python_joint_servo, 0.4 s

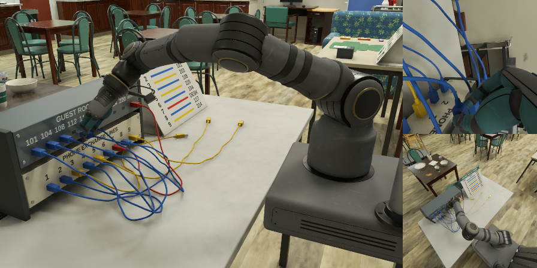R joints -43 61 -65 80 106 76 -146, 621 148 977, 55 6 -84, -9 100 1, 4, tips 14 29 105, 13 52 105, 6 38 52. Torso joints 572. Base. Camera 48 768 1312, 37 -84 -39, -91 -40 0
arm.servo_j([-0.754, 1.062, -1.140, 1.401, 1.852, 1.321, -2.549])
arm.gripper.move(0.004)
arm.move_thumb(0.014, 0.029, 0.105)
arm.move_index(0.013, 0.052, 0.105)
arm.move_middle(0.006, 0.038, 0.052)
torso.move(0.572)
base.move(0.000, 0.000, 0.000)

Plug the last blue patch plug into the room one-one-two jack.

arm.servo_j([-0.687, 1.104, -1.125, 1.270, 1.830, 1.326, -2.471])
arm.gripper.move(0.000)
arm.move_thumb(0.016, 0.040, 0.102)
arm.move_index(0.015, 0.042, 0.102)
